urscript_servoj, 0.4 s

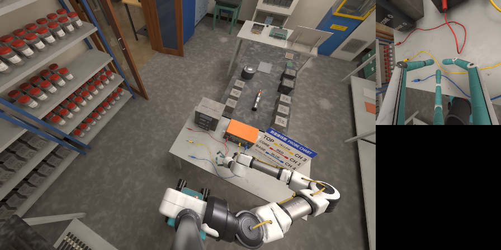R joints 83 59 -119 126 -146 38 52, 424 -114 95, 43 38 -82, -61 -55 -57, 27, tips 0 -20 199, 17 9 199, -17 10 200. Torso joints 486. Base. Camera 38 12 1194, 46 16 -87, 33 -94 -1
servoj([1.4402, 1.0219, -2.0764, 2.1928, -2.5525, 0.6685, 0.9006])
rq_move(216)
set_thumb([0.000, -0.020, 0.199])
set_index([0.017, 0.009, 0.199])
set_middle([-0.017, 0.010, 0.200])
set_torso([0.486])
set_base([0.000, 0.000, 0.0000])

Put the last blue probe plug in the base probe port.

servoj([1.4596, 0.8478, -2.1419, 2.1066, -2.3802, 0.5069, 0.5655])
set_index([0.017, 0.010, 0.199])
set_middle([-0.017, 0.010, 0.199])
set_torso([0.487])
